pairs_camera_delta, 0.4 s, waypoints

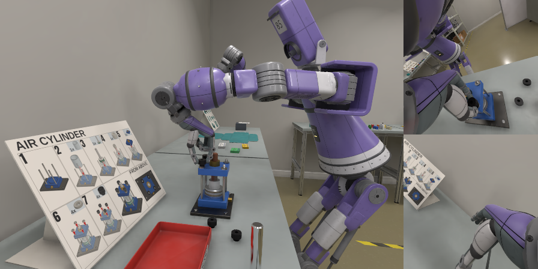R 36 -161 1094, -1 99 16, -100 -1 2, 96, tips 15 -12 123, 21 106 124, 4 106 125, -13 107 122. L 1 76 733, 0 99 15, -96 5 -28, 10, tips 15 -29 124, 15 -64 126, 7 -44 70, -10 -40 62. Base. Camera 350, 0 -99 -16

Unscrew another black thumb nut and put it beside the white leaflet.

R: position x=+0 y=+0 z=+0 | L: position x=+0 y=+0 z=+0 rotation rx=+0.1 ry=-40.1 rz=-6.1 grip=-10 thumb thumb_x=+1 thumb_y=-10 thumb_z=-3 index index_x=+2 index_y=+14 index_z=-4 middle middle_x=+0 middle_y=+0 middle_z=-4 ring ring_x=+0 ring_y=+0 ring_z=-4 | base forward=+0 left=+0 turn_left=+0.0
